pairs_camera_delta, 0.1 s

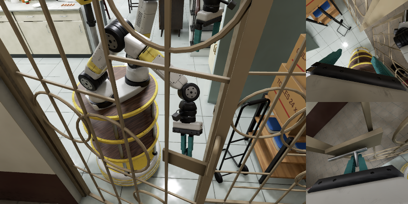R 138 220 781, 0 99 10, -87 -5 49, 14. L 235 -259 853, 4 75 66, -76 45 -47, 110. Camera 1674, -4 -75 -66

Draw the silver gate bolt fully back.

R: position x=-15 y=-2 z=+3 rotation rx=+0.3 ry=+0.1 rz=+0.6 grip=-13 | L: position x=+1 y=+0 z=+0 rotation rx=+0.0 ry=+0.1 rz=-0.1
